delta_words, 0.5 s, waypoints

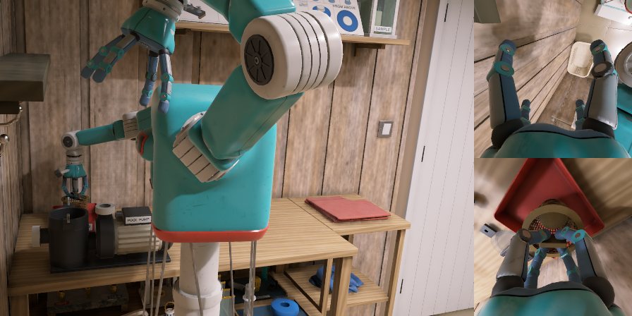R -580 593 1687, 1 100 0, -41 0 91, 15, tips 0 -14 122, 13 0 122, 0 14 122, -13 0 123. L -170 76 726, -37 91 -21, 26 32 91, 126, tips 0 73 123, 73 0 123, 0 -73 123, -73 0 123. Base. Camera 709, 2 23 97, 100 -6 0

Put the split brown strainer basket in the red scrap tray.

R right 18 up 34 away 1 tipaway 0 open 28t500486500i514500500m500513500r486500500 L left 1 away 1 tipaway 0
